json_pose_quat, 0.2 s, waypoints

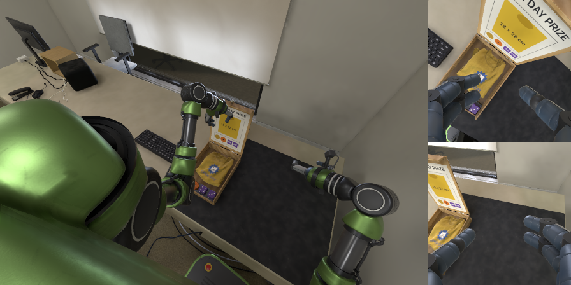R 564 -31 476, 69 33 -64, 43 -90 0, 62, tips 0 -40 145, 12 39 147, -12 39 147. L 609 379 421, 30 4 -95, 59 -79 15, 49, tips 0 34 145, 12 -32 146, -12 -32 146. Base. Head 35 52. Camera 96 45 1034, 50 36 -79, 58 -81 0
{"right": {"position": [0.564, -0.031, 0.476], "rotation": [0.094, -0.884, -0.201, -0.411], "gripper": 0.062, "thumb": [0.000, -0.040, 0.145], "index": [0.012, 0.039, 0.147], "middle": [-0.012, 0.039, 0.147]}, "left": {"position": [0.609, 0.379, 0.421], "rotation": [0.031, 0.934, 0.322, 0.149], "gripper": 0.049, "thumb": [0.000, 0.034, 0.145], "index": [0.012, -0.032, 0.146], "middle": [-0.012, -0.032, 0.146]}, "base": [0.000, 0.000, 0.000], "head": [0.619, 0.900]}

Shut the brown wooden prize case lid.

{"right": {"thumb": [0.000, -0.040, 0.146]}, "left": {"position": [0.645, 0.388, 0.439], "rotation": [0.022, 0.953, 0.252, 0.167], "index": [0.012, -0.033, 0.146]}, "head": [0.616, 0.901]}
